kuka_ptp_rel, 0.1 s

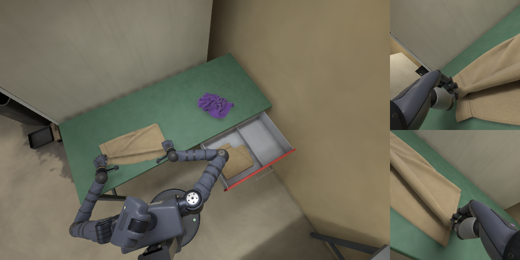R joints 70 52 -90 127 -154 68 -104, 500 -138 868, 15 3 -99, 97 18 16, 0, tips 16 49 121, 22 59 127, 2 53 124, -13 49 122, -28 51 110. L joints 12 52 -24 121 6 -64 57, 547 313 861, 37 7 -93, -91 -17 -38, 0, tips 16 -50 119, 22 -63 127, 3 -57 125, -12 -51 122, -28 -53 109. Torso joints 654. Base. Camera 64 -217 2183, 36 -12 -92, -29 -96 1

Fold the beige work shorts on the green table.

R: PTP_REL {A1 -0.52, A2 0.08, A3 -0.23, A4 0.12, A5 -0.75, A6 -0.10, A7 0.33}
L: PTP_REL {A1 -0.57, A2 -0.27, A3 -0.05, A4 0.05, A5 -1.15, A6 0.40, A7 0.39}
